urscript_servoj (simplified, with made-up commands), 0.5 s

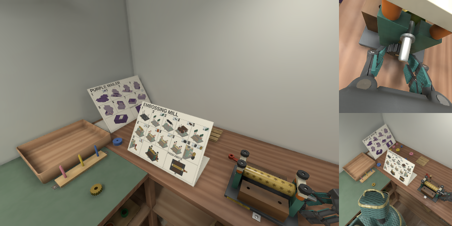R joints 82 67 95 117 106 60 -46, 664 -210 43, 9 57 -82, 100 -2 9, 58. Torso joints 599. Base. Camera 127 49 603, 74 48 -47, 55 -84 0
servoj([1.4290, 1.1630, 1.6559, 2.0389, 1.8524, 1.0435, -0.8067])
rq_move(124)
set_torso([0.599])
set_base([0.000, 0.000, 0.0000])

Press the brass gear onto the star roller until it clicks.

servoj([1.4547, 1.2249, 1.6642, 2.0412, 1.9145, 1.0886, -0.8397])
rq_move(101)
set_base([0.000, 0.000, 0.0004])
